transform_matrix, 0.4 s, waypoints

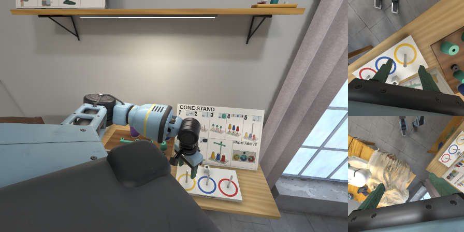R 402 -159 498, 0 0 -100, 0 100 0, 110. L 369 337 111, 1 0 -100, 1 100 0, 64. Base. Head 53 34. Camera 97 70 638, 50 66 -56, 80 -61 0
right matrix: -1.000 0.000 0.003 0.402 0.000 1.000 0.003 -0.159 -0.003 0.003 -1.000 0.498; gripper: 0.110
left matrix: -1.000 0.006 0.015 0.369 0.006 1.000 -0.002 0.337 -0.015 -0.002 -1.000 0.111; gripper: 0.064
base: 0.000 0.000 0.000
head: 0.920 0.600

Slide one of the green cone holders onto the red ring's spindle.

left matrix: -0.996 -0.085 0.006 0.342 -0.085 0.996 -0.002 0.405 -0.006 -0.003 -1.000 0.138
